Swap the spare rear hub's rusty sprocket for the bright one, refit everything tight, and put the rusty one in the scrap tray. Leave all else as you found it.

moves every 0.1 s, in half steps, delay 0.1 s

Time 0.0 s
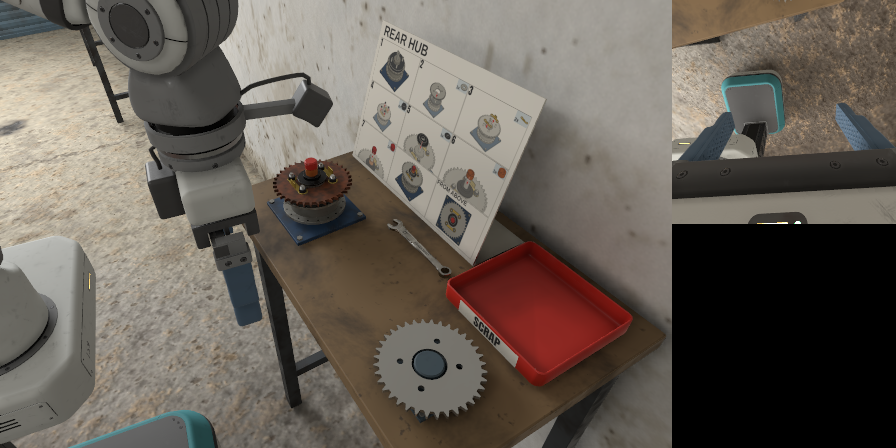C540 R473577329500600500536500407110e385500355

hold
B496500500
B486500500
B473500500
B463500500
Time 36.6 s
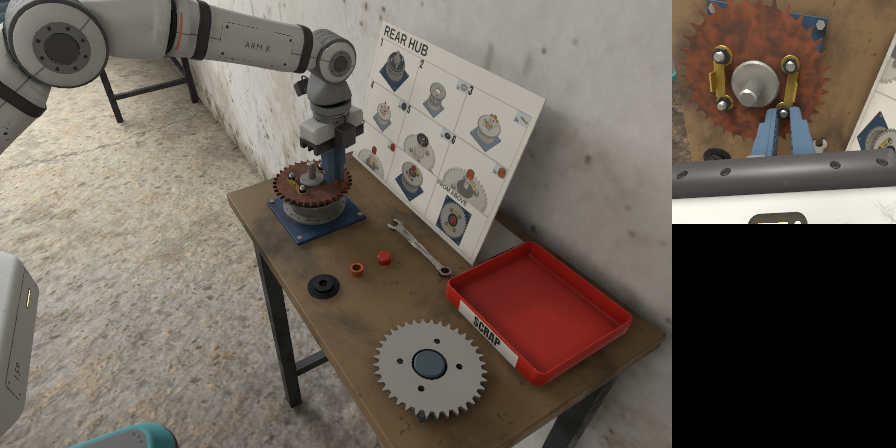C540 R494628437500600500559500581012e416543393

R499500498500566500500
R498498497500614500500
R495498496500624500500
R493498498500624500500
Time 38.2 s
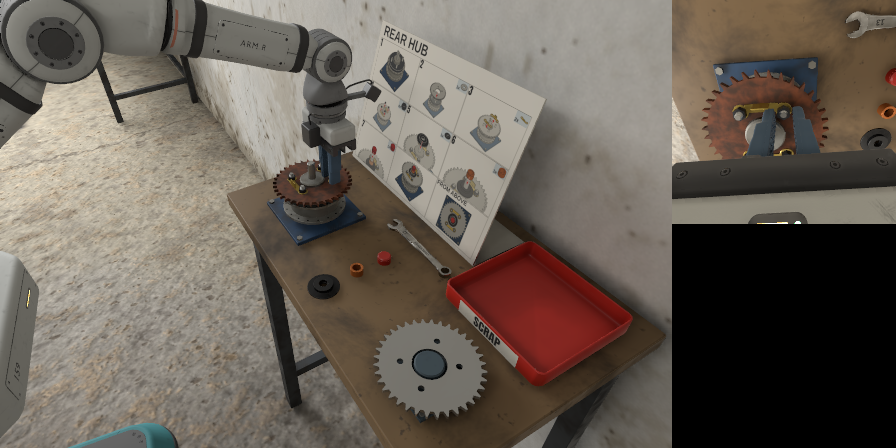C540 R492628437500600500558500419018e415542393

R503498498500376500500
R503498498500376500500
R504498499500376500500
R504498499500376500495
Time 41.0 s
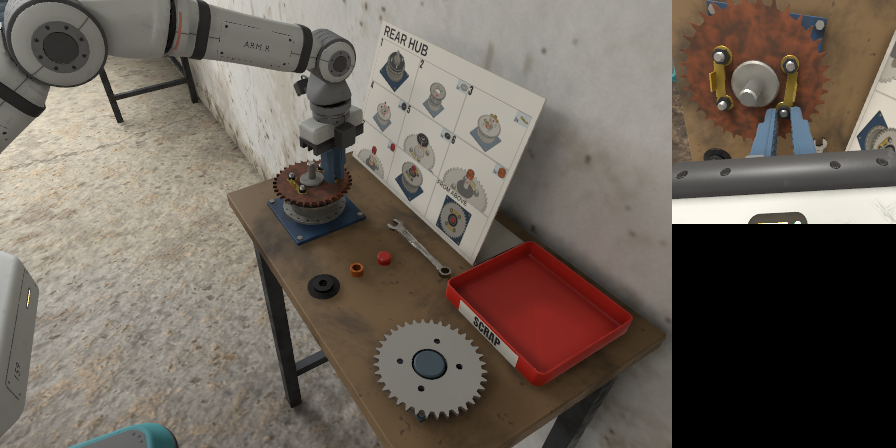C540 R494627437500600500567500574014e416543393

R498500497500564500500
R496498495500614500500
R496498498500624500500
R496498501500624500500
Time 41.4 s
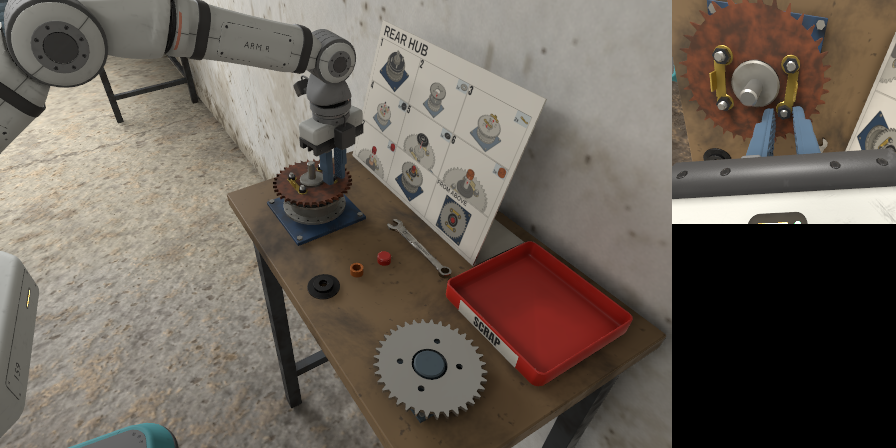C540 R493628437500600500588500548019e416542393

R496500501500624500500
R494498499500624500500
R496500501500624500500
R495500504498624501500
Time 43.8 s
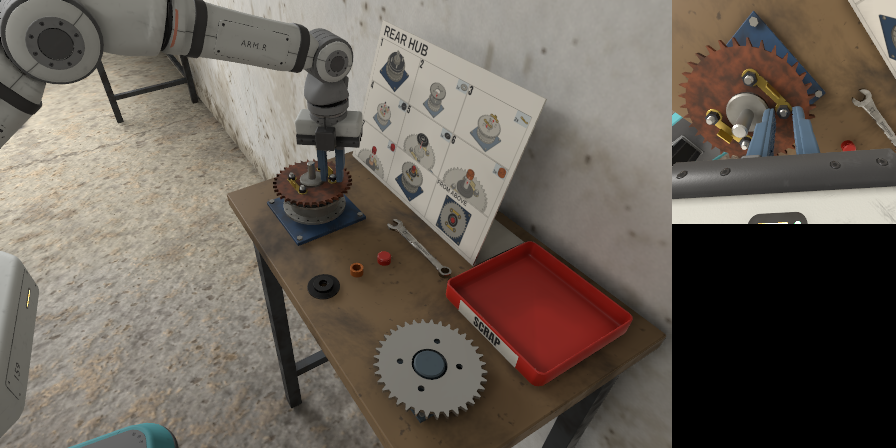C540 R493627437501600500592500462018e415541393

R497498502500608500491
R500500500500526500500
R500500497500436500500
R502500496500386500500
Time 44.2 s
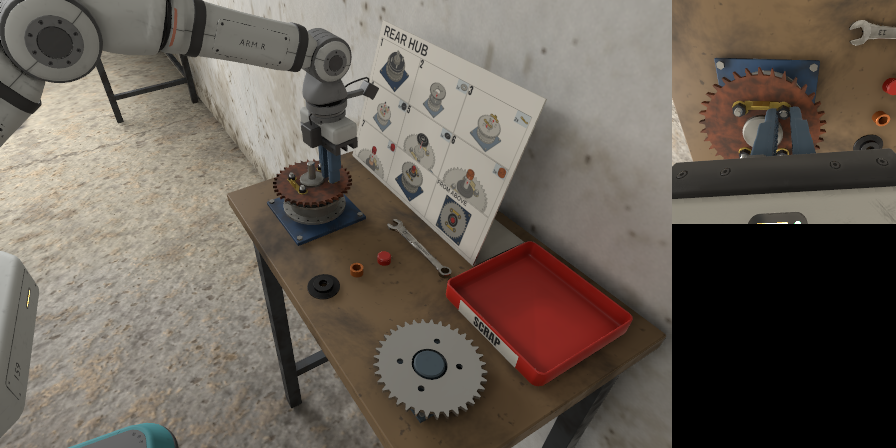C540 R492627437500600500562500421013e415541393

R503500498500376500500
R503500498500376500500
R504500499500376500500
R504500499500376500500
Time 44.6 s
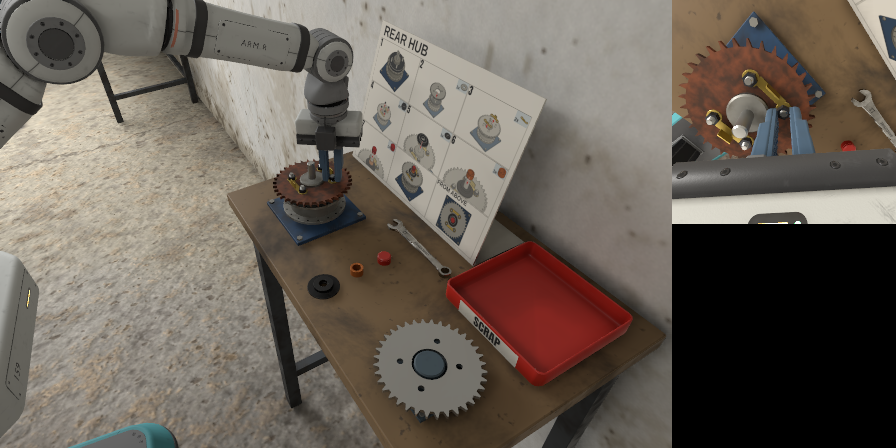C540 R493627437500600500600500494012e416542393

R504500502500376500500
R504500502500376500500
R504500502500384500500
R501496502500424500500
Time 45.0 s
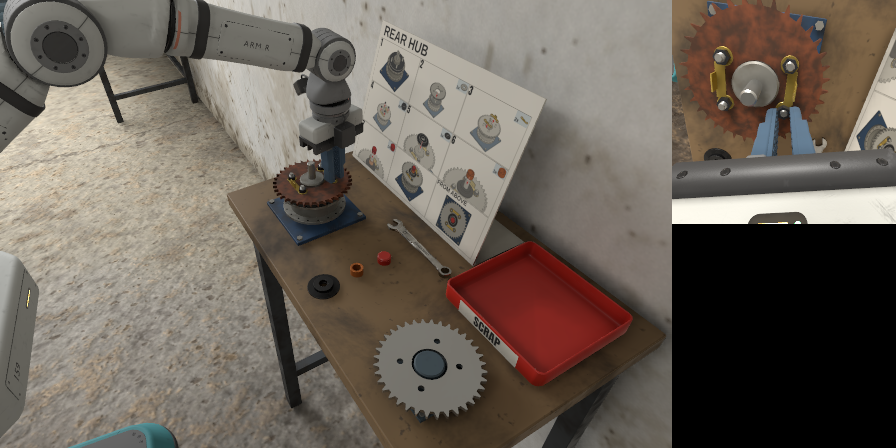C540 R494627438500600500559500581012e416543393

R500494500
R500492500
R500492500500500500500
hold
hold
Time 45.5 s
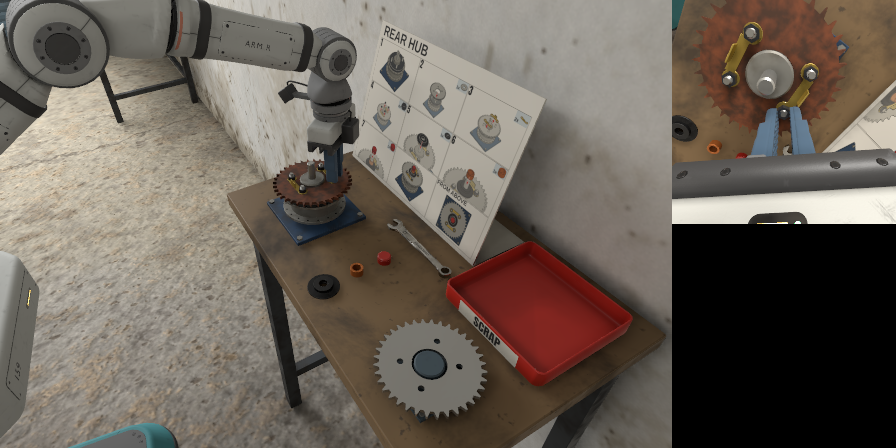C540 R494627438500600500539500592012e416543393

R500496500500512500510
R500500497500528500506
R499500498500558500500
R498502497500584500500
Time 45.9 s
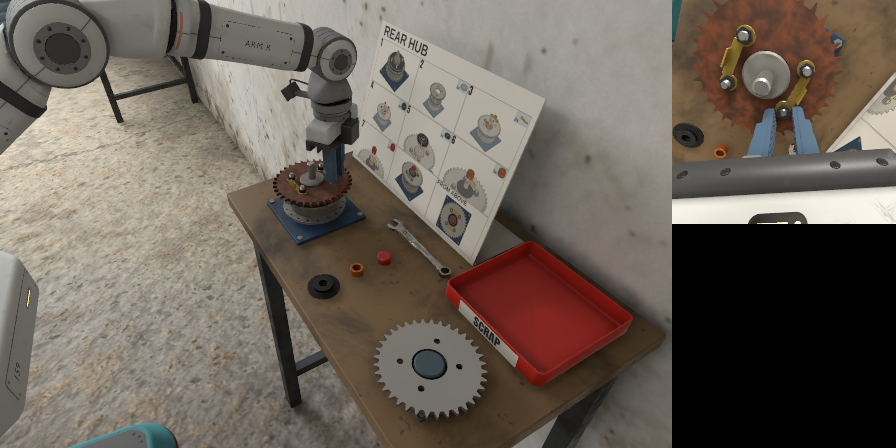C540 R494627437500600500558500582018e417543393

R496502498500596500500
R495502496500600500500
R496500498500600500500
R496500498500586500491
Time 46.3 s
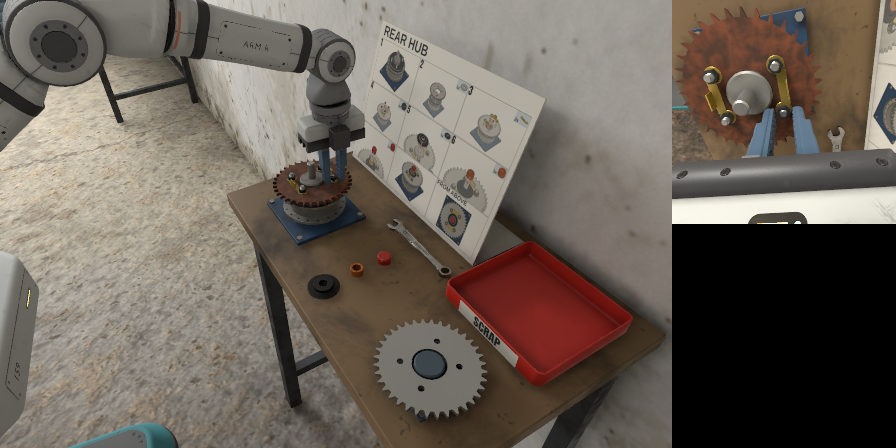C540 R493627437500600500594500533018e416542393

R500498500500516500500
R501498502500440500500
R504500502500398500500
R504500502500390500500
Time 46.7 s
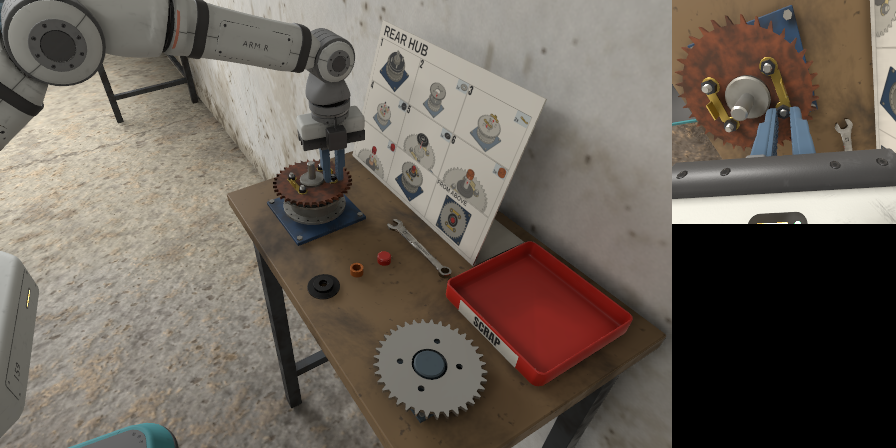C540 R493627437500600500593500537013e416542393

R502500503500390500500
R502500503500398500497
R501496502500434500497
R500494500500474500497
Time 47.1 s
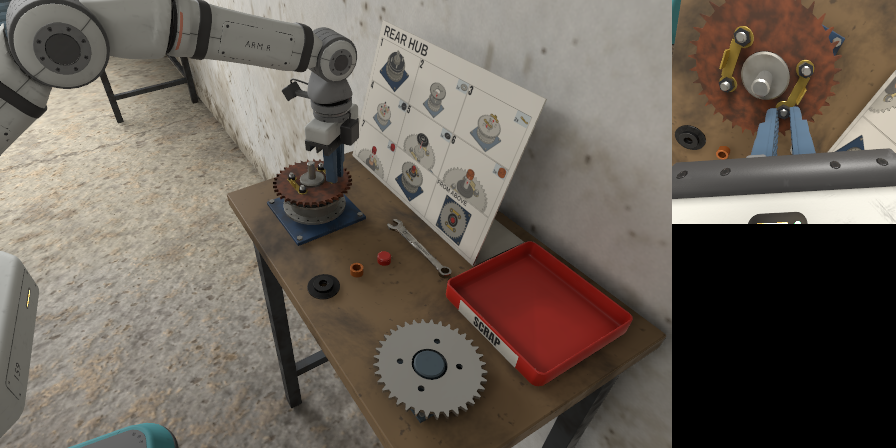C540 R494627438500600500544500590012e417543393

R500492500500496500497
R500492500500500500497
R500492500502500499497
hold
hold
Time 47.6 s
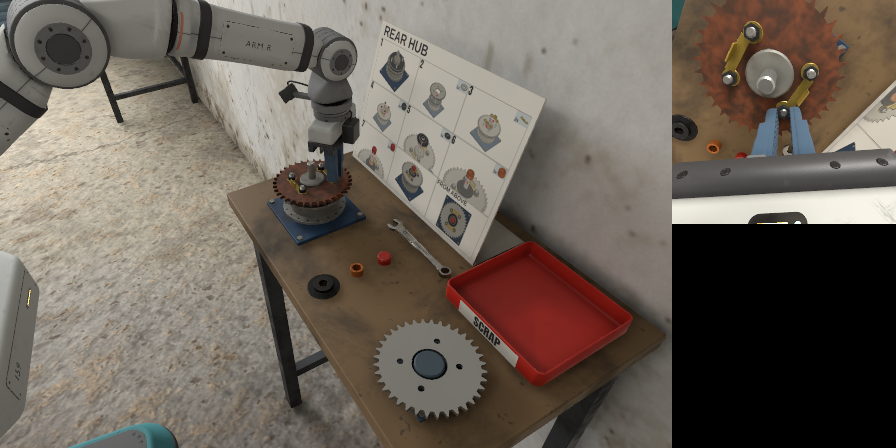C540 R494627438500600500539500592012e416543393

R500492500500500500497
R500492500500500500497
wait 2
R499498498500512500506
R499500498500528500500
R499502498500558500500
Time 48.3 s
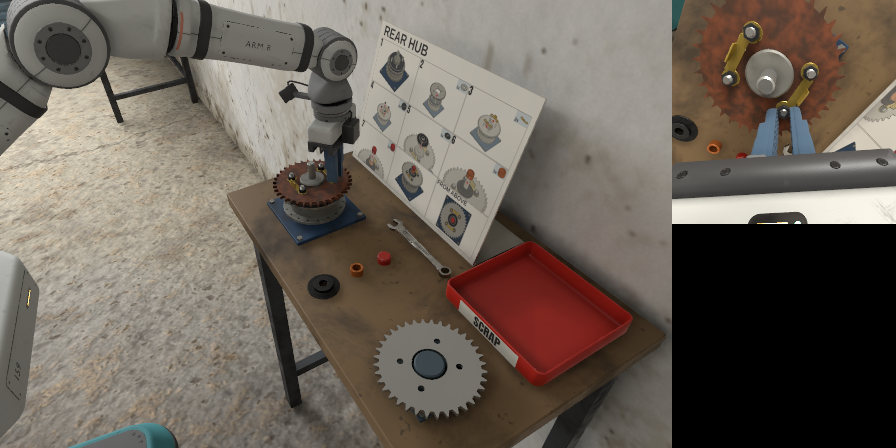C540 R494627438500600500542500591012e417543393

R496504498500584500500
R495502496500598500500
R495500496500600500500
R496500498498600501500
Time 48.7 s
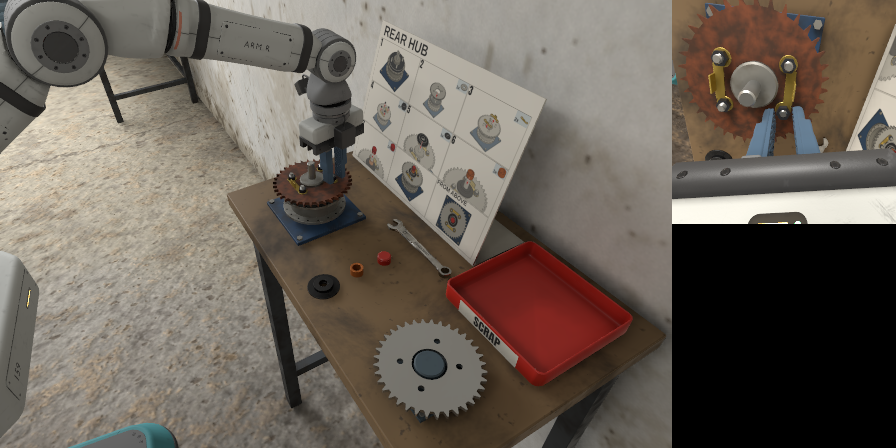C540 R494627437500600500582500557018e416542393

R497500500498586501491
R500498500500516500500
R503498500500440500500
R503498500500398500500
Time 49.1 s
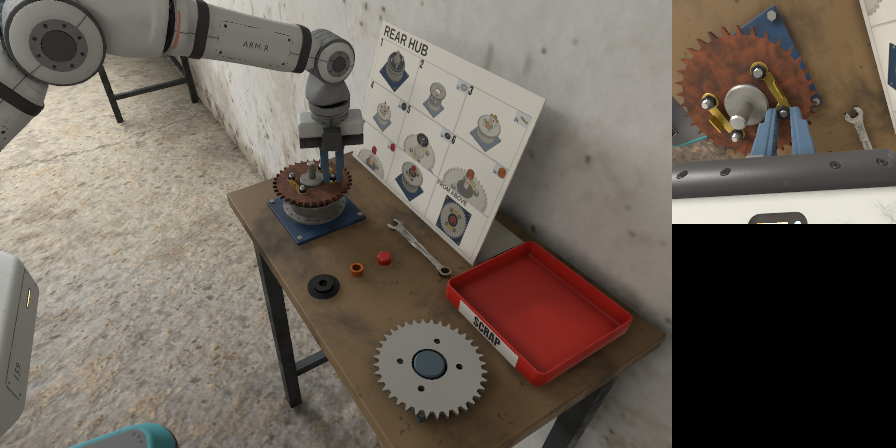C540 R493627437500600500598500519013e416542393

R504498502500390500500
R502498503500390500497
R502498503502396499497
R501494502502434499497
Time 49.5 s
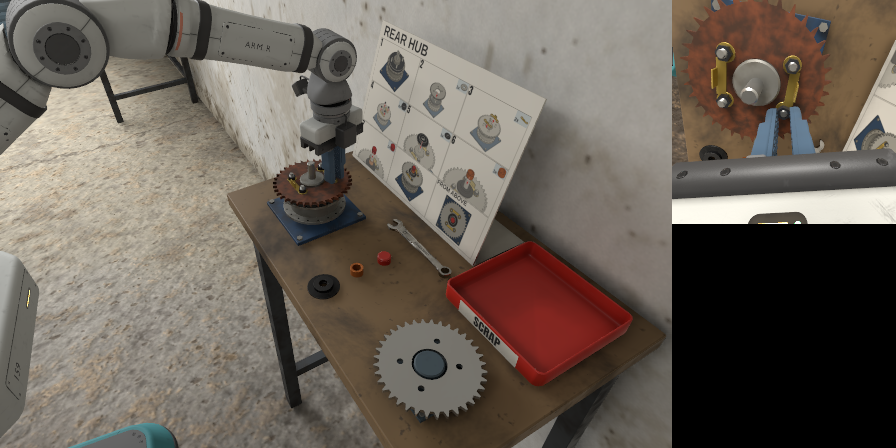C540 R494627437500600500565500576013e417543393

R500492500500474500505
R500490500
hold
hold
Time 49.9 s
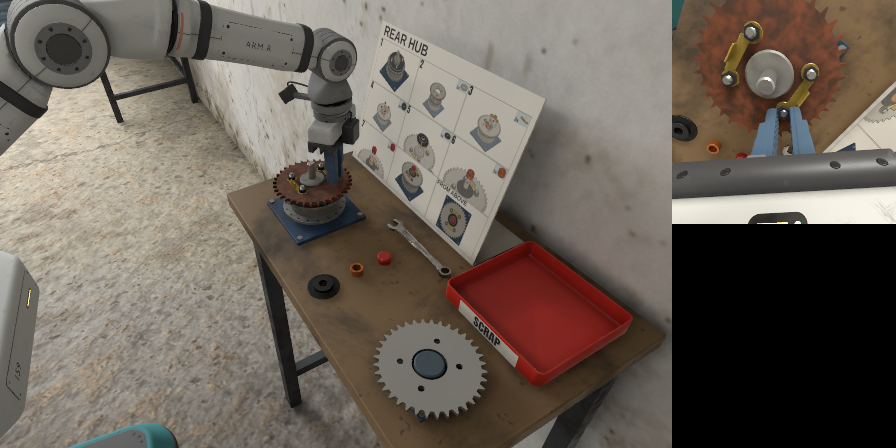C540 R494627438500600500539500592012e416543393

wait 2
R499494498502512499510
R499498498502528499506
R499498498500558500500
R498500497498584501500
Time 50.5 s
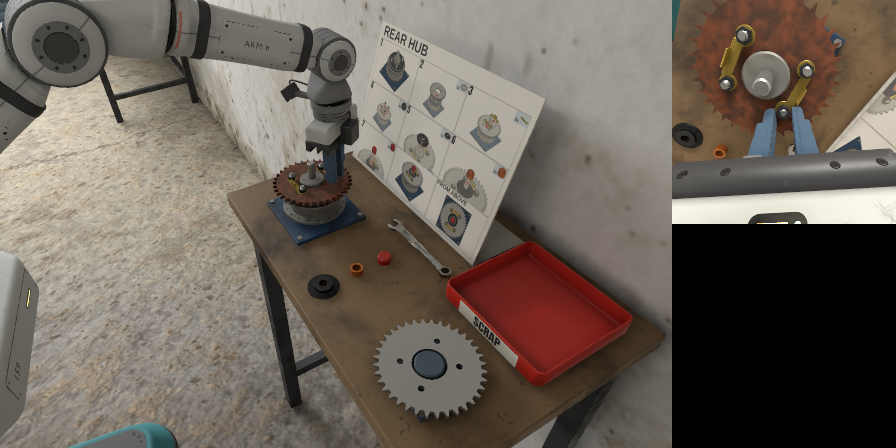C540 R494627438501600500558499582018e416543393

R495504496498598501500
R495502496500600500500
R494500499500600500500
R497500500500586500491
